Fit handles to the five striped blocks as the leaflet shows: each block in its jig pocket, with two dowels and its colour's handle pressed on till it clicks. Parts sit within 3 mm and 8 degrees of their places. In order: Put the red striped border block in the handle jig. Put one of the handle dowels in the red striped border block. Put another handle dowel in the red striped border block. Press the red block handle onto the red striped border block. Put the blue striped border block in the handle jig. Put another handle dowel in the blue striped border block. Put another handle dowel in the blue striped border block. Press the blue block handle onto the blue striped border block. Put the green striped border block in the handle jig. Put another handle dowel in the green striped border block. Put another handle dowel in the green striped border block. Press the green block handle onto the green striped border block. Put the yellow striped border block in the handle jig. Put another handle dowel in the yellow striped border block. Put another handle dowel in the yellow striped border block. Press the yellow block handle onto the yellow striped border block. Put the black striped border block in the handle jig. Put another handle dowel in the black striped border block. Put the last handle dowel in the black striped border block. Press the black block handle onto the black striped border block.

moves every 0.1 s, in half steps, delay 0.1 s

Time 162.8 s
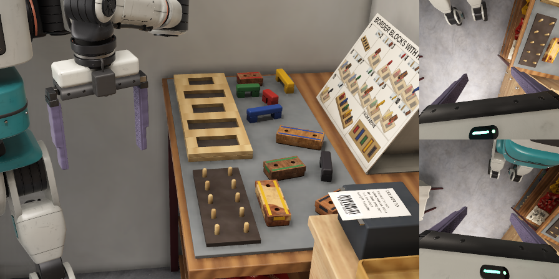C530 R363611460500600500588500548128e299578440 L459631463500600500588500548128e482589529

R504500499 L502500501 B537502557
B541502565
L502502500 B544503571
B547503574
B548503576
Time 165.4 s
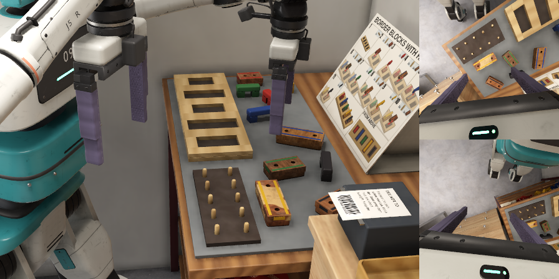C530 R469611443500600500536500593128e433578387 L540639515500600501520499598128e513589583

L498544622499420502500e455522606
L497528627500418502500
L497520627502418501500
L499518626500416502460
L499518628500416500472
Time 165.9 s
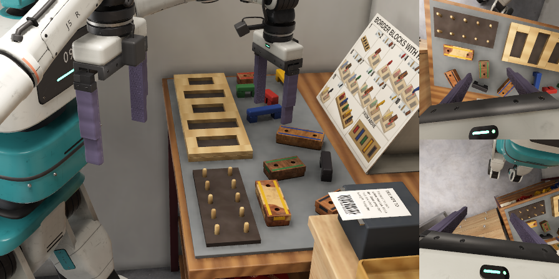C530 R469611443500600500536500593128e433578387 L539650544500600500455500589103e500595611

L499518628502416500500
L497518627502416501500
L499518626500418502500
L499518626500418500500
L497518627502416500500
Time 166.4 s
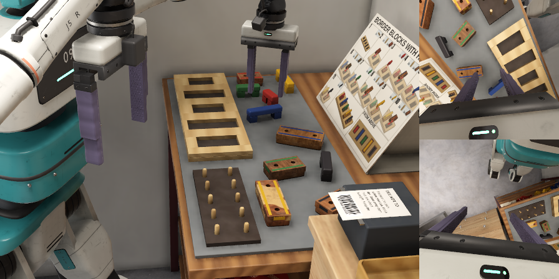C530 R469611443500600500536500593128e433578387 L539656579500600500404500528064e480600629

L499520628502416501500
L499520628500418500500
L499518626502418500500
L497516627502416500500
L499518626502416500500
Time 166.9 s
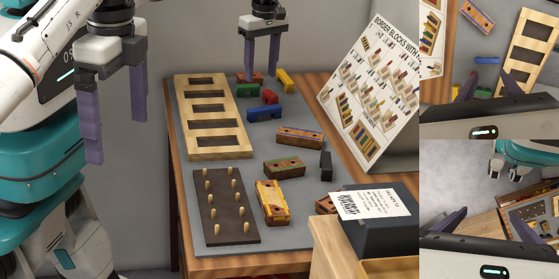C530 R469611443500600500536500593128e433578387 L538661618500600499418499443064e466602636

L499518628502418500500
L499520626502418500500
L500522622502420500500
L500526614502426500500
L502538590502440500500
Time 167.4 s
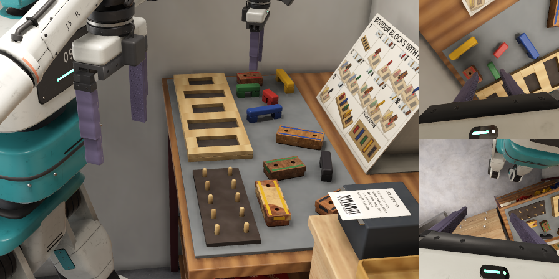C530 R469611443500600500536500593128e433578387 L538666650500600499476499403064e465602637

L502548565502458500500
L503542536504478499500
L501528514504492499500
L502514501502498500500
L502504500
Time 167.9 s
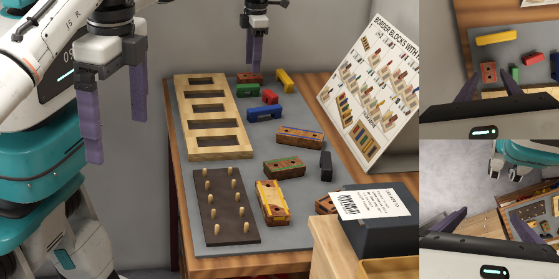C530 R469611443500600500536500593128e433578387 L537676669500600499519500402064e471603634

hold
hold
hold
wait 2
L498516500500502500500
L496530501500504500500
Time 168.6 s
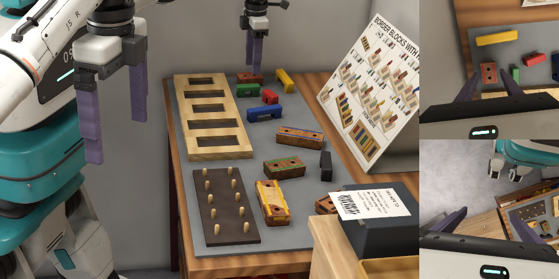C530 R469611443500600500536500593128e433578387 L538677669500600500519500402064e471603634

L498534500
L500530500500502500475
L500520500
L500510500
L500504500
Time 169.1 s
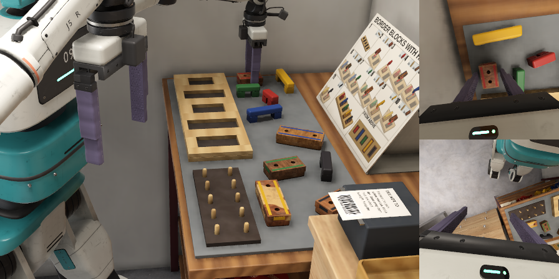C530 R469611443500600500536500593128e433578387 L537685669500600500517500401063e472604633

hold
hold
L500490500
L496476499
L483456496
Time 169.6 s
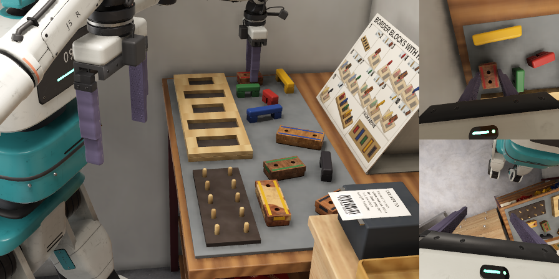C530 R469611443500600500536500593128e433578387 L537685669500600500517500401049e472604633

L465446492
L440456484
L418476477498502500500
L403490475498504500500e387490520
L396498472498504500500e389492511
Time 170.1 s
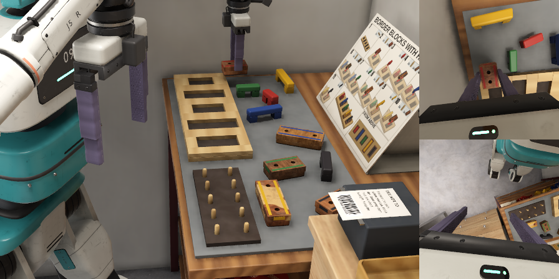C530 R469611443500600500536500593128e433578387 L522674665501600501516501401049e454600640

L402504473496504501500e400496503
L416508478
L443514486499502502500
L465516490
L484512496
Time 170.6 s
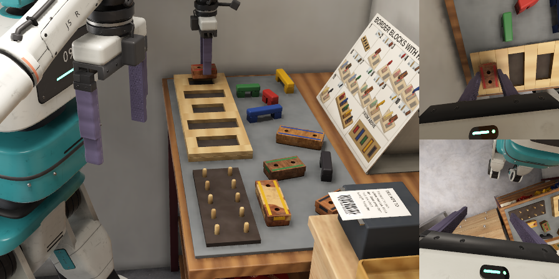C530 R469611443500600500536500593128e433578387 L500676660500600501513501401049e429599640

L496504499498500500500
hold
hold
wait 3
L500504500
L500510500501500498500
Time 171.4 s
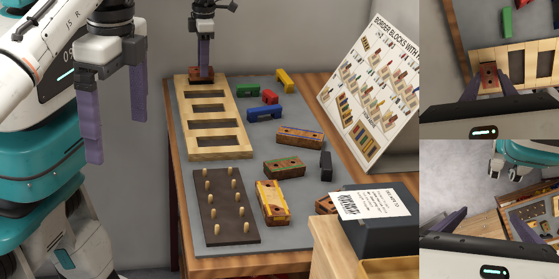C530 R469611443500600500536500593128e433578387 L499677659500600500513500401049e427599640

L500514500
L500514500
L500512500
L500512500
L500512500
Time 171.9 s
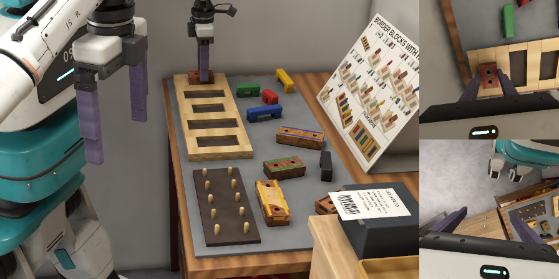C530 R469611443500600500536500593128e433578387 L499681659501600500513500401049e427599640

L500510500
L500506500
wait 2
L500500500500500500515
L500500500500500500510
hold
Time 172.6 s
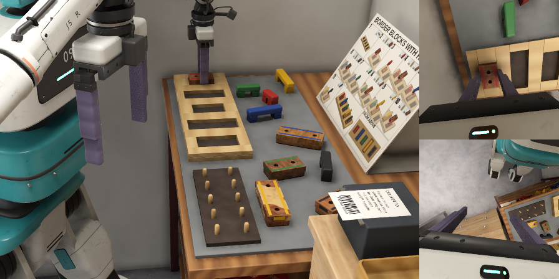C530 R469611443500600500536500593128e433578387 L499682659501600500513500401049e428599640

hold
hold
hold
L500492500
L500478500
L500468494
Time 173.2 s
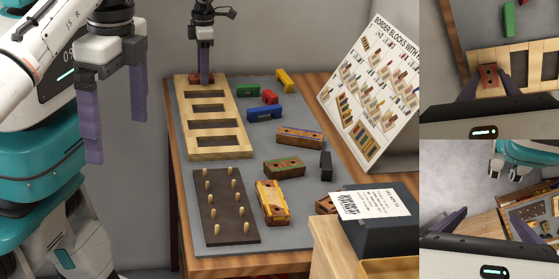C530 R469611443500600500536500593128e433578387 L499682659501600500513500401059e427599640

L504466484e496498499
L513476462500500500467e500502500
L522490433e511500501
L528498404e521502503
L530500383e528500503
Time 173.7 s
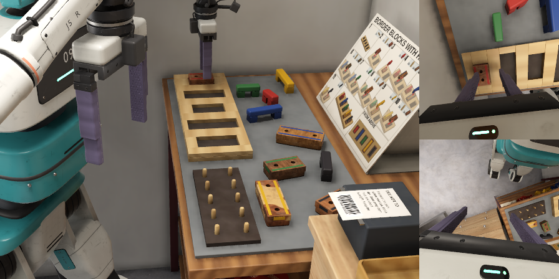C530 R469611443500600500536500593128e433578387 L502675651501600501513500401056e427598640

L528500373e534500504
L524500372e544502503
L521500371e554506503
L515502370e562510501
L511500371
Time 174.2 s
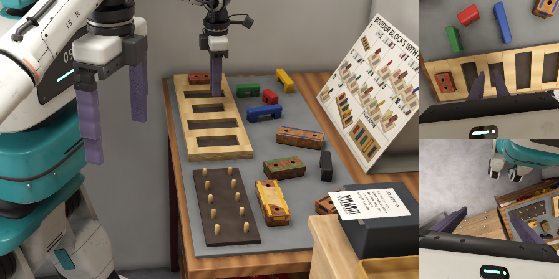C530 R469611443500600500536500593128e433578387 L509675616501600501513501401026e438599641

L507500370
L501502372
L496500371
L492500370497500503500
L488500371
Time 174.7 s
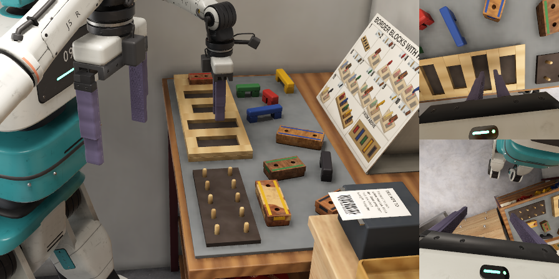C530 R469611443500600500536500593128e433578387 L510675585501600501513501401026e462601638

L482500371498500500500
L479500369
L478502378e606514414
L477504390
L479508417
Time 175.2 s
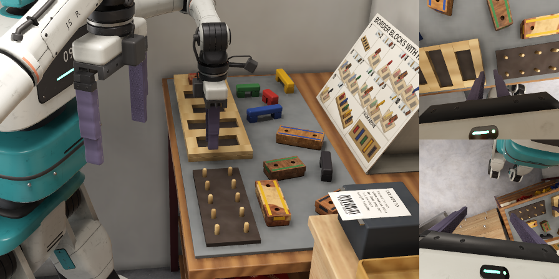C530 R469611443500600500536500593128e433578387 L506675549500600501513501401026e493606619

L485516448
L492516475
L498508490
hold
hold
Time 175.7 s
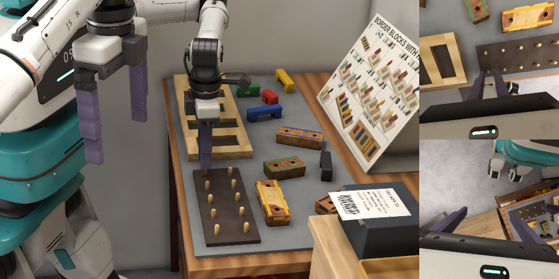C530 R469611443500600500536500593128e433578387 L502678532500600501513501401026e503609607

L500500502
hold
hold
hold
L500514502
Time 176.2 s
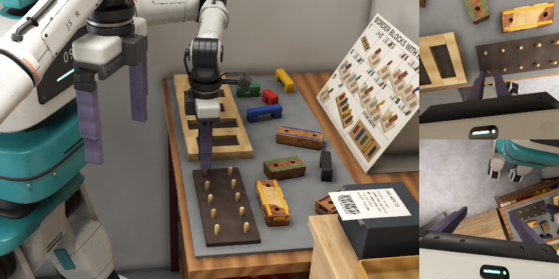C530 R469611443500600500536500593128e433578387 L502678533500600500513500401026e503609607

L501526504
L501528504
L500526502500500500474
L500518500
L500508500
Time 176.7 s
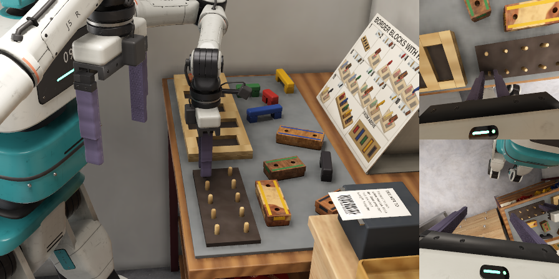C530 R469611443500600500536500593128e433578387 L502685533500600500513500401026e502611608

L500504500
hold
hold
L500488502
L501470504
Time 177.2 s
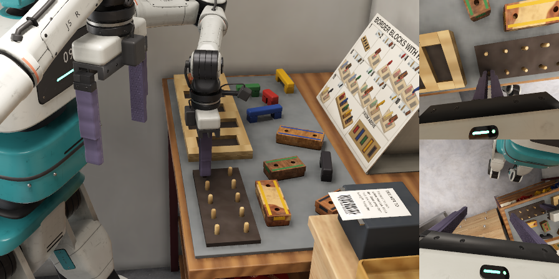C530 R469611443500600500536500593128e433578387 L502685533500600500513500401008e502612608

L503444512
L505426528
L512430557
L517446584
L519468609
